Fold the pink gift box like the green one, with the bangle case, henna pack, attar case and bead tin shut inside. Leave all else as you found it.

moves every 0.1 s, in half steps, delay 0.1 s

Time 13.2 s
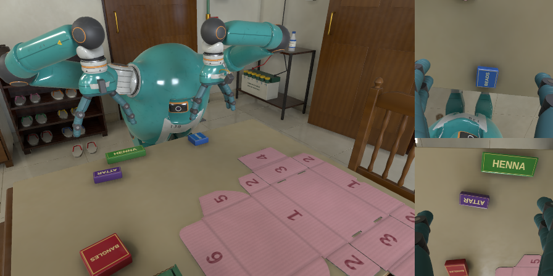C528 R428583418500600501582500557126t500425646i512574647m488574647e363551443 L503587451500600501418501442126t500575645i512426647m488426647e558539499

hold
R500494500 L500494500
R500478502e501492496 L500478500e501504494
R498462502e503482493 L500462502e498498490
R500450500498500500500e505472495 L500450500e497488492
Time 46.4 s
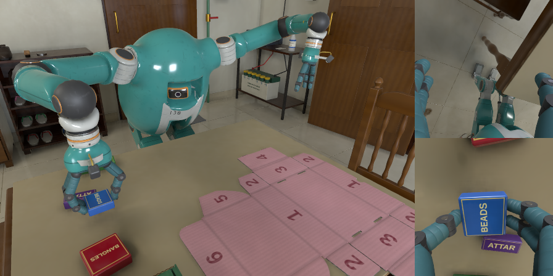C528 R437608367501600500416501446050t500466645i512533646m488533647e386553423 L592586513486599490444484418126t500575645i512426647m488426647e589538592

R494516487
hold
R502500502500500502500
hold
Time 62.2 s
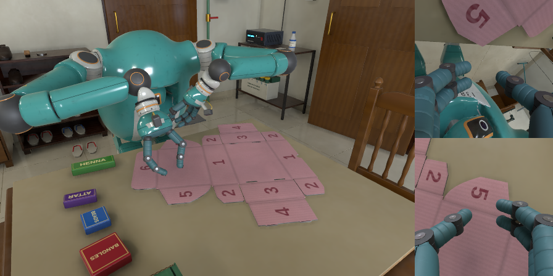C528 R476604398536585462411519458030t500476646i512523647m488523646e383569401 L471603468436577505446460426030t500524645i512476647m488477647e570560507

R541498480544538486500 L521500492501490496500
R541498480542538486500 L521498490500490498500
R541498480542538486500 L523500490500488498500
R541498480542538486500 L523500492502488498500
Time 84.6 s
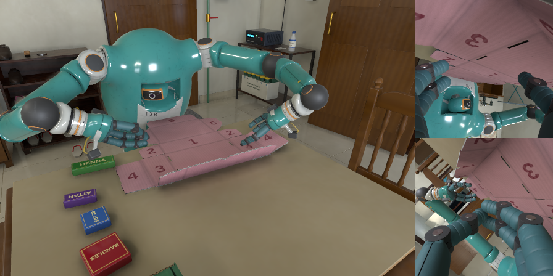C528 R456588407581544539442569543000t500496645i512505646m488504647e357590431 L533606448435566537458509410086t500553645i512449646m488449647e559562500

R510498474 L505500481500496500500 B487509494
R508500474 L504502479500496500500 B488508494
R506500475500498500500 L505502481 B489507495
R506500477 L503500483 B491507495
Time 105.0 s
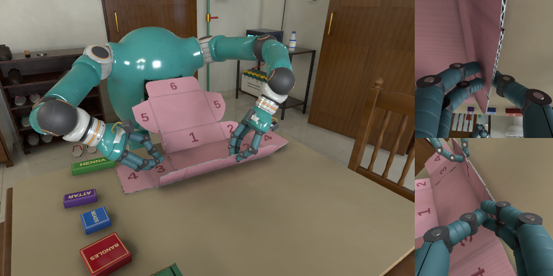C528 R467595393575559531503544410000t500496644i512504646m488504646e384581435 L520607417453586482542504410005t500513646i512487646m488494647e550547502

Lt500478488i500519492m500515492
Li500518492m500515492
hold
L500504500498500498500
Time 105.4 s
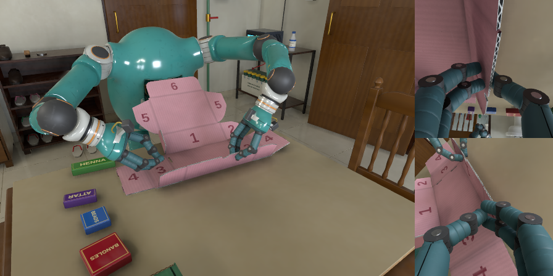C528 R467595393575559531503544410000t500496644i512504646m488504646e384581435 L520607417453586482542504410000t500509644i512490646m488495645e550547502

hold
L499506504495496497500
L494504513489492494500
L490504522484490491500
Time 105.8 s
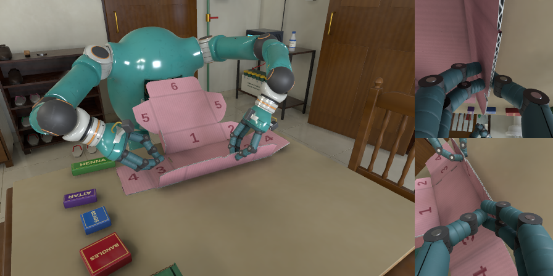C528 R467595393575559531503544410000t500496644i512504646m488504646e384581435 L520607417454586480543502410000t500509644i512490646m488495645e552546503

L488504524482488489500
L487506527482488489500
L487508527482488489500
L488510523486490492500i500513494
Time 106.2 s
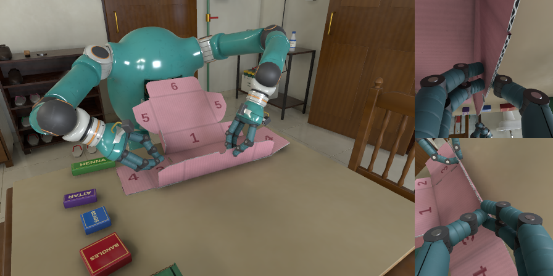C528 R467595393575559531503544410000t500496644i512504646m488504646e384581435 L518606421462586465550488414000t500509644i512493645m488495645e559539512

L492510514
hold
hold
R517538483493496497500 L500510502504500501500i500510495m500516492
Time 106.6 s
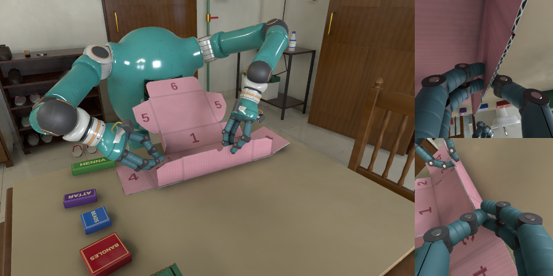C528 R467595393575559531503544410000t500496644i512504646m488504646e384581435 L517606424467584458553480418000t500509644i512494645m488495645e561536516

R533576470489490494500 L500508500507500503500
R532584474489490494500
R514566489489492496500
R489538518494498499500
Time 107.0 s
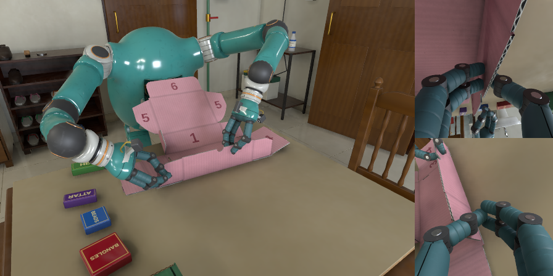C528 R472607389575558532509538408000t500496644i512504646m488504646e392583435 L517606423465585460553482417000t500509644i512494645m488495645e560536515

R469516544500502502500
R468504561509508504500
R480500571516514507500
R497500572523522516500t500501500
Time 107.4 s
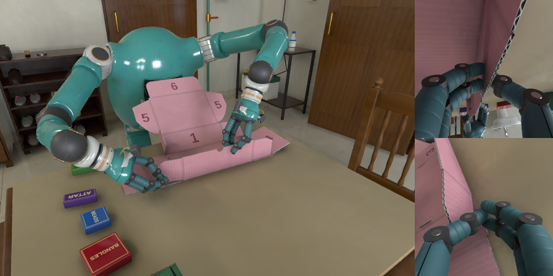C528 R467612396575559531508538408000t500496644i512504646m488504646e381591438 L517606423465585460553483417000t500509644i512494645m488495645e560536515

R508500566528526521500
R518500554531530525500
R524500544533534527500
R529498537535538524500
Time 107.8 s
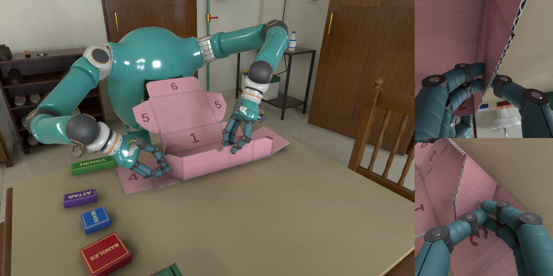C528 R468612410571564529484555418000t500496644i512504646m488504646e372592441 L517606423465585460553483417000t500509644i512494645m488495645e560536515

R534498532535538524500
R541500527534538522500
R552500519534538520500
R555500510529532515500t500502499
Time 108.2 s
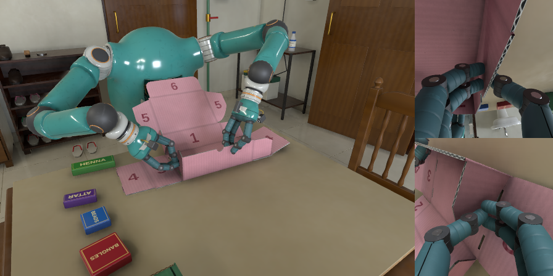C528 R475612417567569527454567442000t500496644i512505646m488504646e375590439 L517606423465585460553482417000t500509644i512494645m488495645e560536515

R553500501524526512500t500501499
R545500492518518507500m500499499
R537500489511512504500
R519498494t500501500
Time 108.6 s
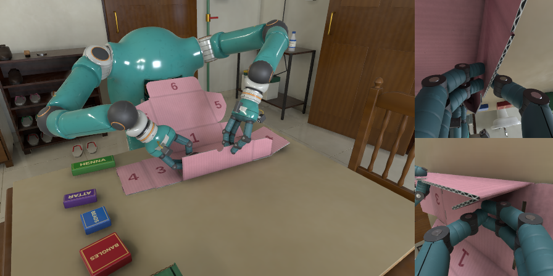C528 R486612418566571527438571465000t500496644i512505646m488504646e384589437 L517606423465585460553482417000t500509644i512494645m488495645e560536515

R503492504
R490472514
R484450523
R478428524
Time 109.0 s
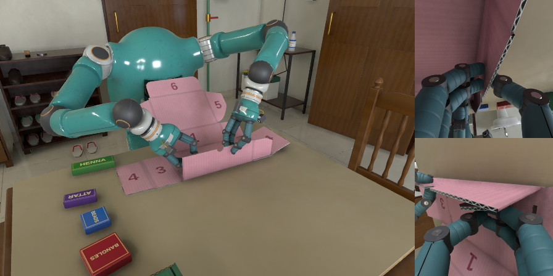C528 R488609419566571527437571468000t500496644i512505646m488504646e386588437 L517606423465585460553482417000t500509644i512494645m488495645e560536515

R477420520
R486444511
hold
hold
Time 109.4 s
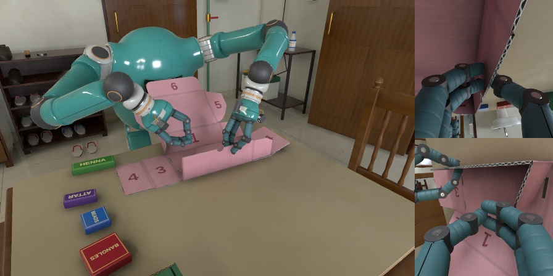C528 R484595423566571526437571468000t500496644i512505646m488504646e382582435 L517606423465585460553482417000t500509644i512494645m488495645e560536515

hold
hold
hold
hold
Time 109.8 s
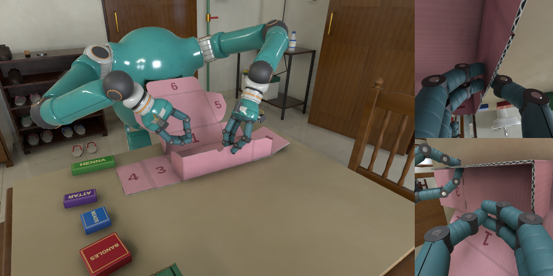C528 R484595423566571527437571468000t500496644i512505646m488504646e382582435 L517606423465585460553482417000t500509644i512494645m488495645e560536515

R500500500500502500500
R498500500504504501500t500500499m500499500
R487494508520510500500t500492501i500507501m500507501
R477490516538520499500t500477502i500519501m500516501
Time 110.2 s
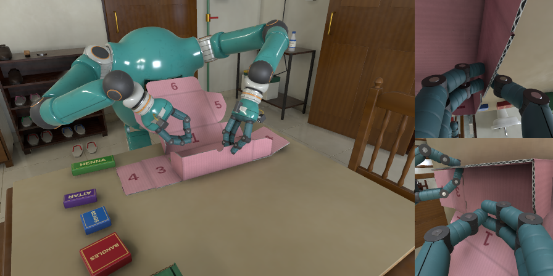C528 R484595423566570527436571470000t500496644i512505646m488504646e382582435 L517606423465585460553482417000t500509644i512494645m488495645e560536515

R471490519549526499500t500474502i500523501m500529501
R471488521551526501500t500474500i500524500m500523500
R472488523551526501500t500485499i500517499m500518499
R469488522551526501500
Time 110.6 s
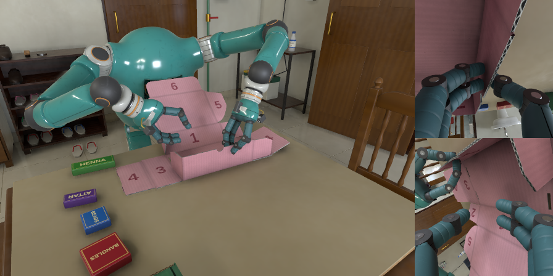C528 R478592427571560536434575505040t500470646i512526647m488528647e375585437 L517606423465585460553482417000t500509644i512494645m488495645e560536515

R469490522551524501500
R472488523551524499500m500501500e456524524
R472488523551526499500e452524527
R470490524551526501500
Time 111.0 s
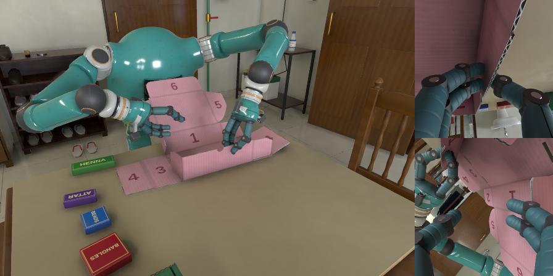C528 R472589432579545542439566544056t500463645i512536646m488536646e365589442 L517606423465585460553483417000t500509644i512494645m488495645e560537515

R470490524549526501500 Li500509496m500517492
R472490523549524501500
R478496524543522500500
R484508521535518500500
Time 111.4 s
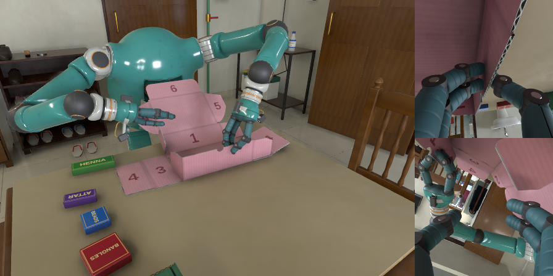C528 R466586437586530540450542576056t500463645i512536646m488536647e353591449 L517606423465585460553482417000t500509644i512494645m488495645e560537515

R493524518520510500500
R502536512
R508538501502500500500
R510530490
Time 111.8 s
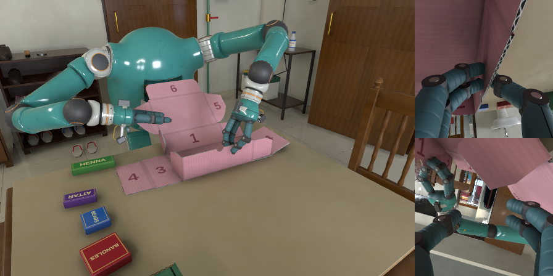C528 R464590441590524537457529586056t500463645i512536646m488536647e348594454 L517606423465585460553482417000t500509644i512494645m488495645e560537515

R515516479
R517502472
R519498468
R519496468
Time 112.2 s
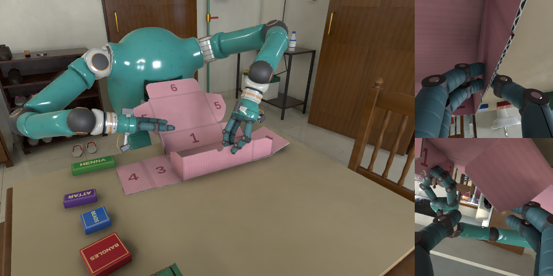C528 R467594437590524537457528586056t500463645i512536646m488536647e351597453 L517606423465585460553482417000t500509644i512494645m488495645e560537515

R521498468i500499500
R521502468
R521506470
R521510470i500499501
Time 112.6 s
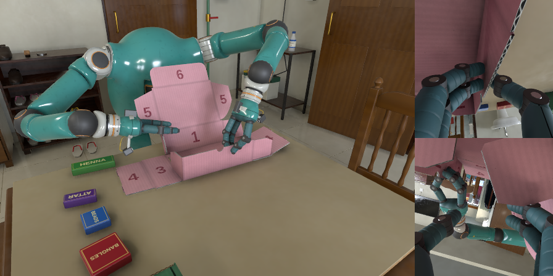C528 R471593431590524537457528586056t500463645i512536646m488536647e358597449 L517606423465585460553482417000t500509644i512494645m488495645e560537515

R519514470
R517516472
R511512482
Ri500503500
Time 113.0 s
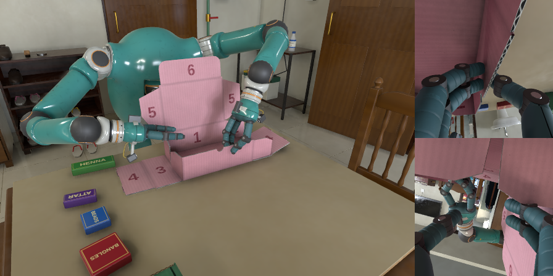C528 R475595424590524537457528586055t500463645i512534647m488536647e364597446 L517606423465585460553482417000t500509644i512494645m488495645e560537515

hold
Ri500504500
R500504500
Ri500504500
R502506498i500504500
R501508496504500501500i500504500 Lt500479488m500518491
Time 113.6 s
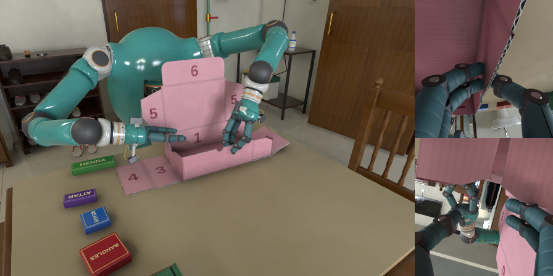C528 R476595423590524537457528586055t500463645i512534647m488536647e365597446 L517606423465585460553482417000t500509644i512494645m488495645e560537515

R501512496511500504500
R501514496520500509500
R503516495527500513500i500504499
R503518495529500515500
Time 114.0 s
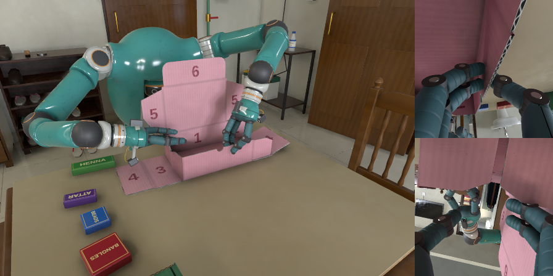C528 R476596422589524539456520588056t500463645i512535647m488536647e366597445 L517606423465585460553482417000t500509644i512494645m488495645e560537515

R503518495529500515500i500504500
R503518495529500515500
R503516495527500513500
R502512498516500509500
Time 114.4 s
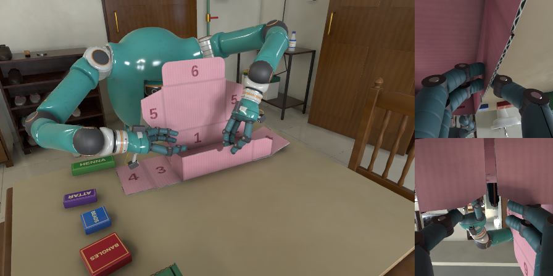C528 R477599421586524545455495589057t500463645i512537646m488536647e370596443 L517606423465585460553482417000t500509644i512494645m488495645e560537515

Ri500501500
Ri500499500
Rt500500501
Ri500498500 Lt500484492i500506497m500514493
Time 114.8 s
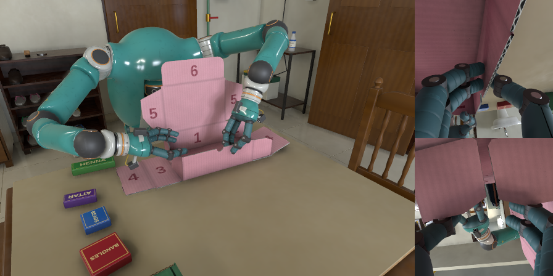C528 R477600421585524546455488589057t500463645i512539647m488536647e371595442 L517606424465585460553482417000t500509644i512494645m488495645e560537515

R500506500i500498500 Lt500494498i500502499m500505498
R502506502i500497500 L498506502t500501500i500499500m500499500
R504506501 L498504502t500502500i500498500m500498500
Ri500497500 L500502500t500503499i500497500m500497500
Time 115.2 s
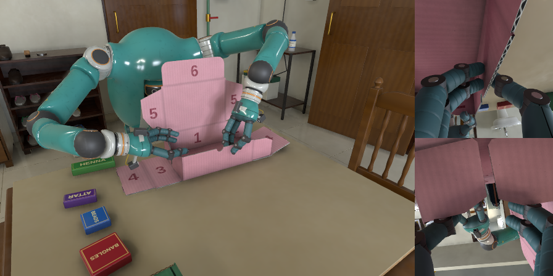C528 R477600421585525546455488589057t500463646i512538647m488536647e371595442 L517606424465585460553483417001t500511645i512493645m488494645e560537515

R502506502i500497500 L500494500i500497500
L500480500m500498500
L503458506498502502500
Rt500499499 L512442512496506503500
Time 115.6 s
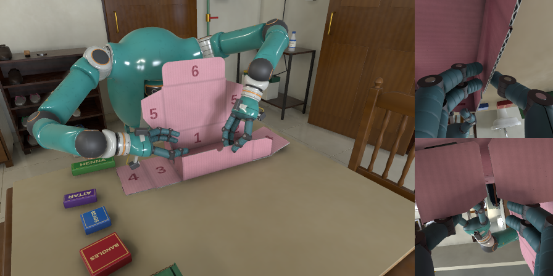C528 R478600421585525546455488589056t500463646i512536647m488536647e371595442 L517603424465585460553483417006t500514644i512490645m488491645e560536515

Ri500498500 L532450533493516507500
L554466553490528514500t500500501i500498501m500497501e549520566
Ri500498500 L569484569487536519500t500501501i500497501m500496501e554538576
L573490576485538521500i500496501m500496501e551546580
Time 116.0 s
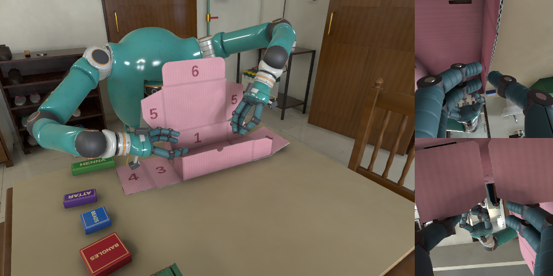C528 R478600421585525546455488589056t500463645i512536647m488536647e371595442 L525593432453580461542482411007t500514644i512489645m488489646e567536525

L570502583483536519500t500501501i500497501e543544580
Rt500500501 L562510586479532518500t500501501e534534585
L549522591476526514500
L539530593476522512500
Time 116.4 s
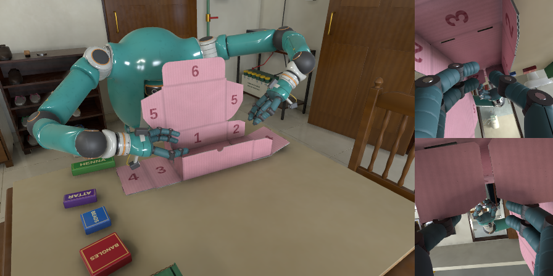C528 R478600421585524546455488589056t500463645i512535647m488536647e371595442 L538594451434567465523473406012t500515646i512486646m488487646e576545543

Ri500499500 L523538593477518510500
R500508500502500500500 L503544593483514509500
L479546587493512505500
R498506502 L459546578498510500500
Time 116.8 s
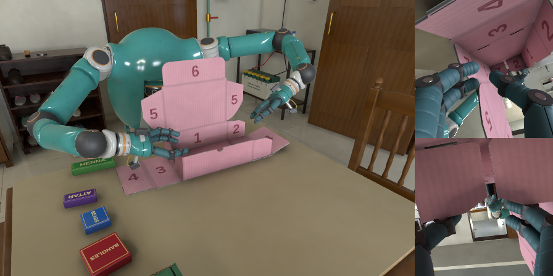C528 R478600421585524546456488589055t500463646i512535647m488536647e371596442 L541602471425556464515462409012t500515646i512486646m488486646e580549562

Ri500500499 L440546562504506497500
L430540541506502497500
Rt500501500 L449530511506500499500
Ri500501500 L479520485504500499500
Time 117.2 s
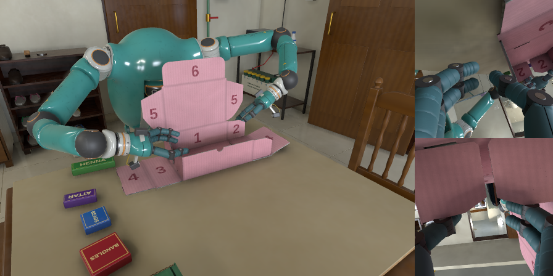C528 R478600421585524546456488589056t500463646i512535646m488536647e371596442 L528611483425558468511463408012t500515646i512486646m488486646e580548570

L509512460500502498500m500499500e503506461
Ri500500501 L526504442495506495500e503510447
Rt500500499i500500501 L524500431488512492500t500501500
L512500429481518487500
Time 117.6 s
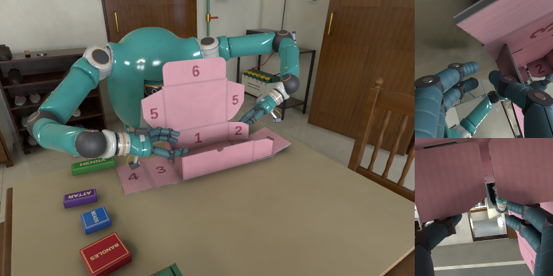C528 R478600421585524546456488589055t500463646i512536646m488536647e371595442 L531613474425559469507461408012t500515646i512486646m488486646e580550562

L498498431474526482500
L485498440469532477500
L477498449469536475500
L474498458469538475500t500502500
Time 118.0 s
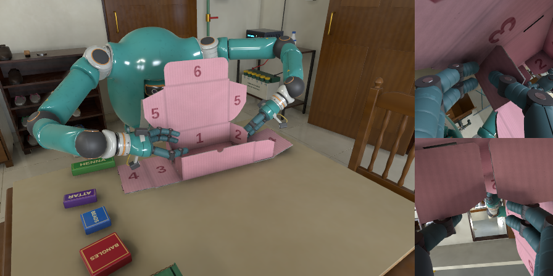C528 R478600421585524546456488589055t500463645i512536647m488536647e371595443 L529613460428564473482445418011t500514645i512486646m488486646e579554549

Rt500499501 L469500465467538477500
L464500470468538481500t500503501
L455500476471540483500
L446500481471538487500e487504464
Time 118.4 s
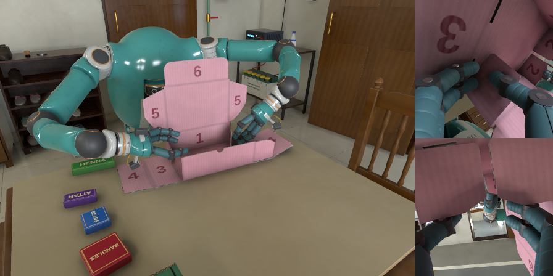C528 R478600421585524546456488589056t500463646i512536647m488536647e371595443 L522613453431569478452434443012t500515645i512486646m488486646e577557539

L446502493478532492500e489498472
L452502505485524495500e493502481
L463500509489516498500t500499500
L473500509494510499500
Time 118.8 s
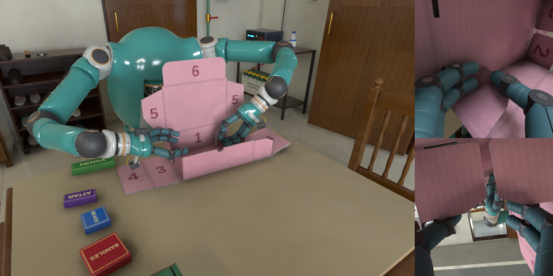C528 R478600421585524546456488589056t500463646i512536647m488536647e371595443 L512613452431570483438430465014t500517646i512486646m488485646e574557532

L488492500
L502484489
L513462481500500500500m500501501
L520440476498500500500
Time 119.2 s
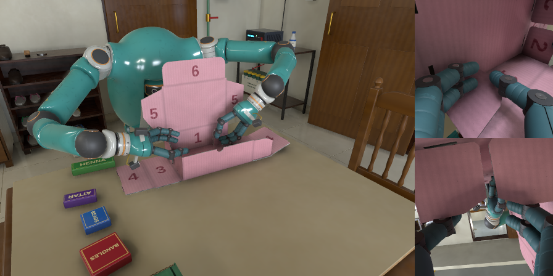C528 R478600421585524546456488589056t500463646i512536647m488536647e371595443 L510610452430570484436429469013t500516646i512486646m488485646e574557531

Ri500500499 L530430476492502499500
L543432480485506495500
L560450483468514492500m500501499
Ri500499500 L576470482453520488500m500500499e511496528
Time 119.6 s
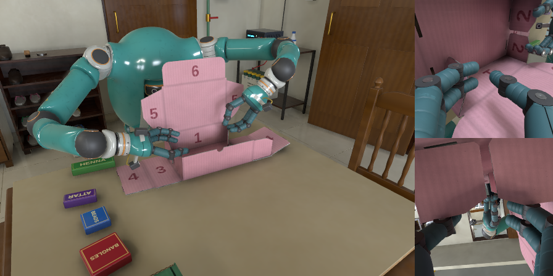C528 R478600421585524546456488589056t500463646i512536646m488536647e371595443 L517596447431570480434428477013t500516646i512486646m488486647e574553531

Rt500501500 L586486480447524487500
L585492476445526486500
R500508500 L586504472445528486500
L585508466447532485500
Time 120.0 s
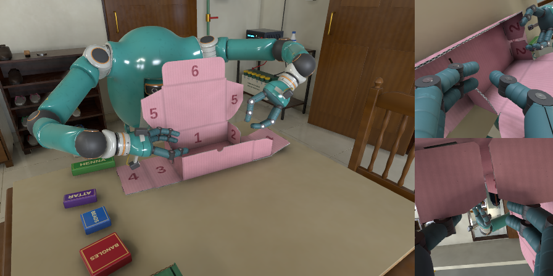C528 R478600421585524546456488589056t500463646i512536646m488536647e371595443 L535593442433565465427434518013t500516646i512486646m488486646e576554537

Ri500499501 L578522461450532485500
L567536455457530485500
L546558451467526488500
Rt500499499 L524574453476520488500
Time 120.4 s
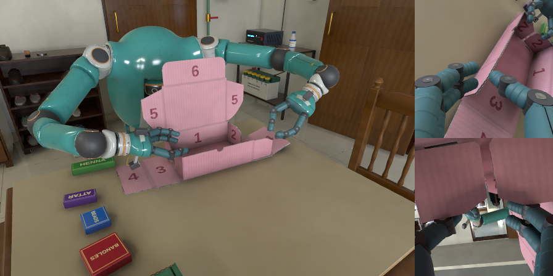C528 R478600421585524546456488589055t500464646i512537647m488536647e371595443 L551598433430559460430454554013t500516646i512486646m488486646e573563531

L509574470484512491500
Rt500499500 L501560492489506494500
L490534524495502497500
L481512552502498500500e541494572
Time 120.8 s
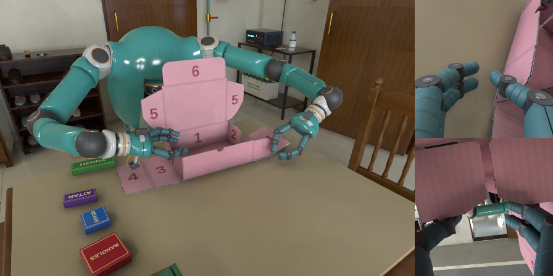C528 R478600421585524546456488589055t500463645i512536647m488536647e371595443 L552612429430558460433464565013t500516646i512486646m488486646e568571522

Rt500499500i500498499 L469500563509492504500
L455500557518486507500
L447498542528478509500
Rt500498501 L442500529536472510500
